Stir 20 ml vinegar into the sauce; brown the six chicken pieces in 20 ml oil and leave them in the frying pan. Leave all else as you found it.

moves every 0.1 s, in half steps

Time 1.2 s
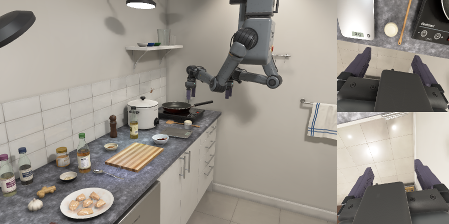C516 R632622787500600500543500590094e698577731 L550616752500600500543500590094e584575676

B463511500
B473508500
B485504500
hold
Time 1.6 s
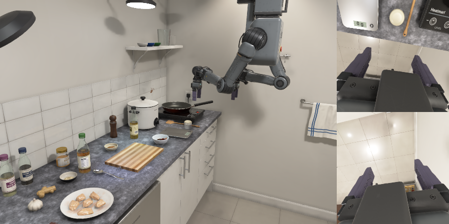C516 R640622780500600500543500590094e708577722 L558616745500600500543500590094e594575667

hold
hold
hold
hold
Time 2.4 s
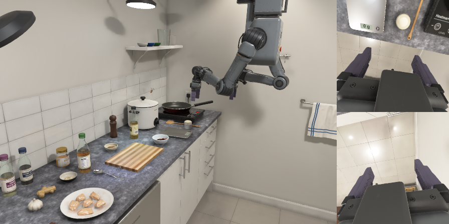C516 R635621779497600501543500590094e707578723 L554615737495600501539501592094e592577661

R439492491507500513500 L460492404506488515500
R432492489507500516500 L457492398505486516500
R432492487506500515500 L458494396504486518500
R428490489506500515500 L457492398504488518500
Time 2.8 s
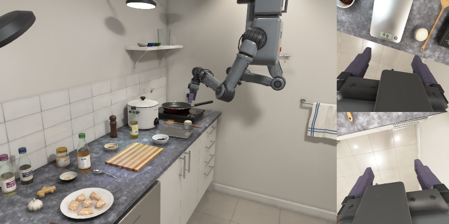C516 R622619777488599506543500590094e705580728 L546614717483599503530502595094e589581638

R428490489507500516500 L457492398503486515500
R429488487507500516500 L455492397503486515500e499494408
R431488488507500516500 L457492398505486516500e507490410
R431490488506500515500 L458492396504486518500
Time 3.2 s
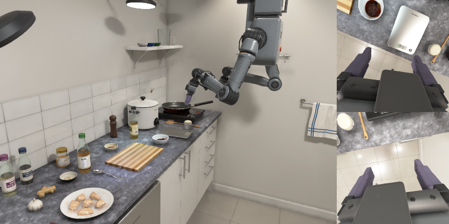C516 R604617775475596512543500590094e702582737 L535611691469595504519501598094e589580618

R431490488506500515500 L458492396504488518500
R431490488508500514500 L456492395505486516500
R437490490507500513500 L459492401503486515500
R449492492505498512500 L465492416501488514500
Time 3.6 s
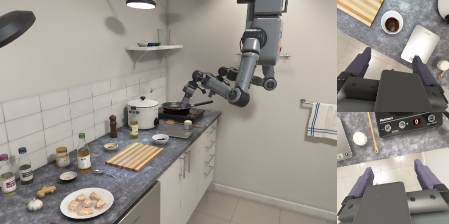C516 R590615772466593517543500590094e696584750 L526609669457590503509500600094e600580604

R463494493502498508500 L470494430502492513500
R482496499502500505500 L485498462
R496498500 L496502491499498502500
R499500497500500500500
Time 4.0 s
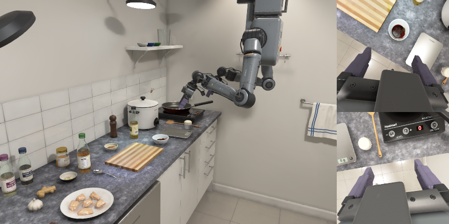C516 R586614772463591517543500590094e694584752 L523609662453588503506500600094e608582605

hold
hold
L502500501
hold
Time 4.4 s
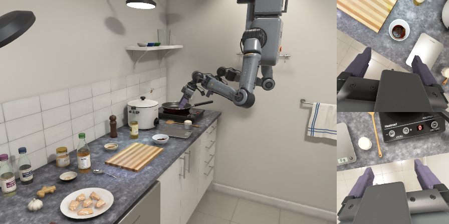C516 R586614771463591517543500590094e694584753 L523609662453588502506500600094e607581604

L497512505497506501460
L490534513491516500460
L484558521484526500460
L475574527478536502500
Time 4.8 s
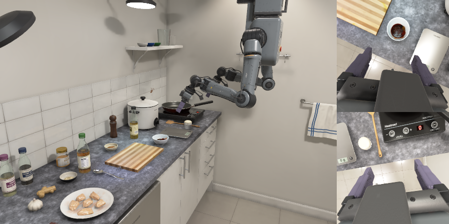C516 R586614772463591517543500590094e694584753 L520618665454589501521509597085e612584612

L473584531477540501460
L473588531476542502463
L473588531476542502500
R500500500 L473588531476542502500
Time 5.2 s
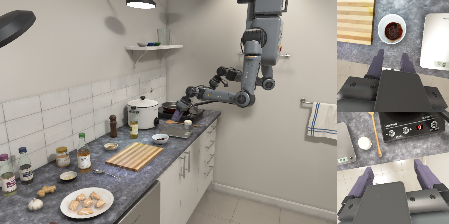C516 R586614772463591517543500590094e694584753 L515635671453588500546525585040e614587623

L472586533476544502500
L472586533477544501500
L474578529477538501500
L480564523481532501500
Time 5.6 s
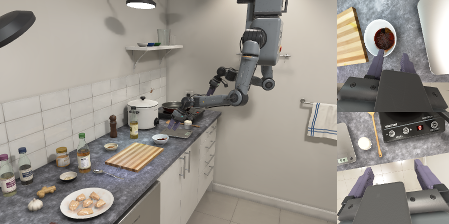C516 R586614772463591517543500590094e694584753 L509654678452588498569539561040e606586627

L486542513488522500500
L494520506
hold
hold
hold
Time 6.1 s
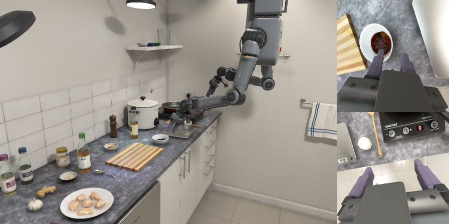C516 R586614772463591517543500590094e694584753 L507660680452588498574542552040e602585629

L492510498
L486524497
L482530499
L482530499
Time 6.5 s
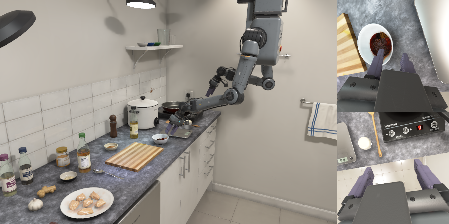C516 R586614772463591517543500590094e694584753 L505664680452588498574542552040e600585631

L483530497
L486526497499500502500
L491514500
L497504501
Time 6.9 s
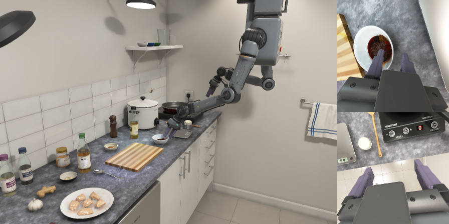C516 R586614772463591517543500590094e694584753 L502669679451587498574543552040e596584634

hold
hold
L500500500500500500460
hold
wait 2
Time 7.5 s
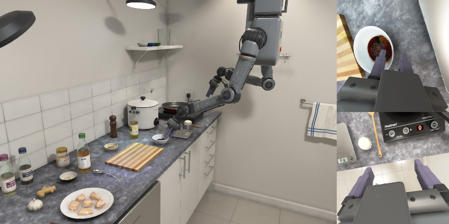C516 R586614772463591517543500590094e694584753 L502669679451587498574543552025e596584634

hold
hold
hold
hold
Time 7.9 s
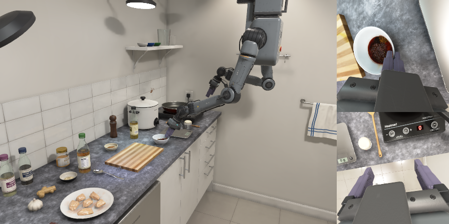C516 R586614772463591517543500590094e694584753 L502669679451587498574543552005e596584634

L502490501
L502470501
L501456507500502500500
L505452519498502499500
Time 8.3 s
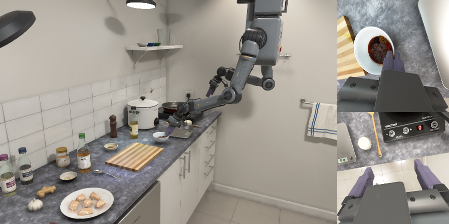C516 R586614772463591517543500590094e694584753 L502664680452588498575542552005e598584632

L515462538
L524480559
L529494571
L530498572
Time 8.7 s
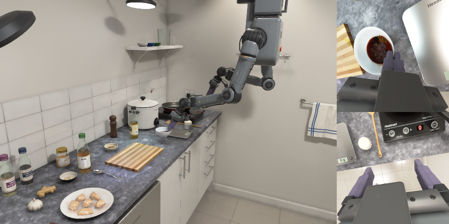C516 R586614772463591517543500590094e694584753 L507659692452588498575542551005e597584636

L529498571
L529498574
L529498574
L529500574
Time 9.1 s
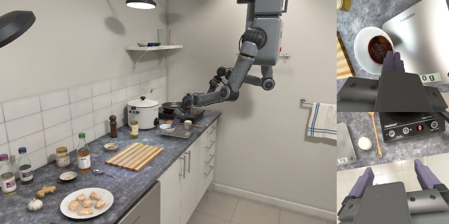C516 R586614772463591517543500590094e694584753 L514659708452588498575542551005e596582646

L530500572
L529498574
L527504566
L521516553
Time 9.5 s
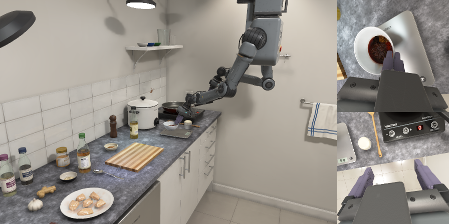C516 R586614772463591517543500590094e694584753 L520659723452588498575542551005e595579659

L515524534
L507526516
L501520503
L498510499
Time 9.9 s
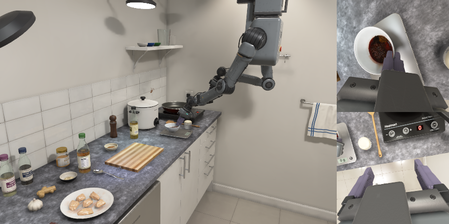C516 R586614772463591517543500590094e694584753 L522665728452588498575542551005e595576666

hold
hold
hold
hold
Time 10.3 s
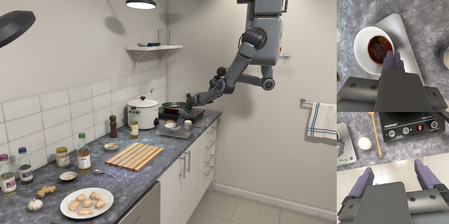C516 R586614772463591517543500590094e694584753 L522665728452588498575542551005e595576666

L501502498500500500531
hold
hold
hold
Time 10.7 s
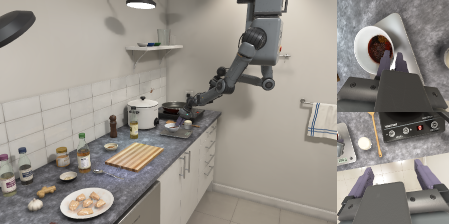C516 R586614772463591517543500590094e694584753 L522665728452588498575542551023e595576666

hold
hold
L500496500
R499506502501500503500 L509478500
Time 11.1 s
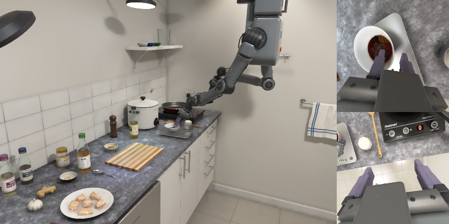C516 R586614772463591517543500590094e694584753 L522665728452588498575542551036e595576665

R498512503503500506500 L522458498502498501500
R497518505506500510500 L524444477508494502500e533532445
R495524509507500513500 L519434451516488504500
R493530508506500517500 L511434428522482506500
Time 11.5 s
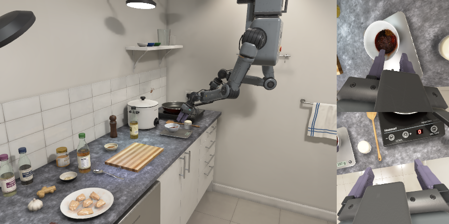C516 R585617773458588520543500590094e698583753 L526655725451587500573540555036e601583653

R493536508508500518500 L503438417526478508500
R493538512511500522500 L500440415527478509500
R492538514511500522500 L499440417527478509500
R494538510511500522500 L498440414527478509500
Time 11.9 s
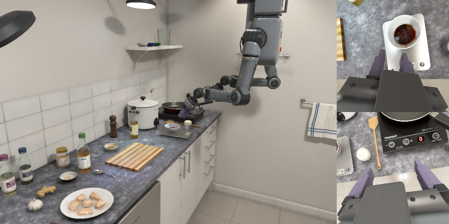C516 R584626775444579526543500590094e704581752 L527639705445583510559530575036e612587633

R491536511511500522500 L496438413527478509500
R493538512511500522500 L499438412527476509500
R493536512509500521500 L499438412527476509500
R495530509508500518500 L498438414527478509500
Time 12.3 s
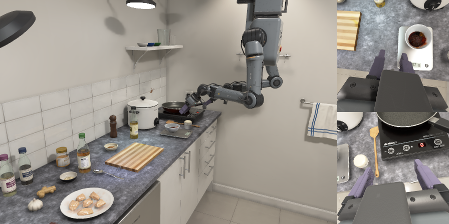C516 R582634778432566532543500590094e707580752 L527625686438577517544515589036e628586620

R496524507508500514500 L498440414526480508500
R497520505506500510500 L498448426521482507500
R497514505504500509500 L499460444518486505500
R498508503 L499476469511492504500
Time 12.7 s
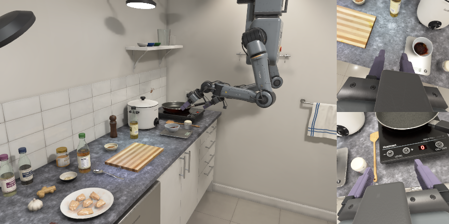C516 R581639779426558535543500591094e707580751 L527614670432570521531501595036e642583614

L500492488
hold
hold
hold
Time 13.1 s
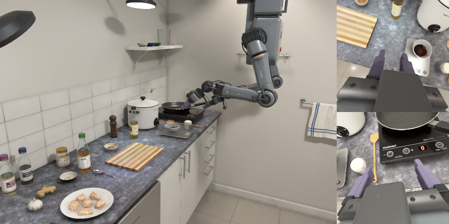C516 R581639779426557535543500591094e707580751 L527613669431569522530500595036e643582613

hold
hold
L499500502
hold
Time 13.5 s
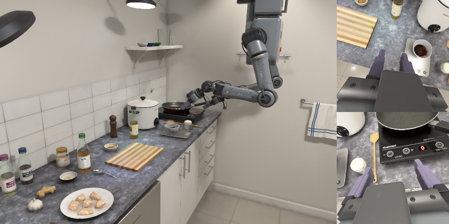C516 R581639779426558535543500590094e707580751 L527613669431569521530500595036e643582613

hold
hold
hold
B501504500
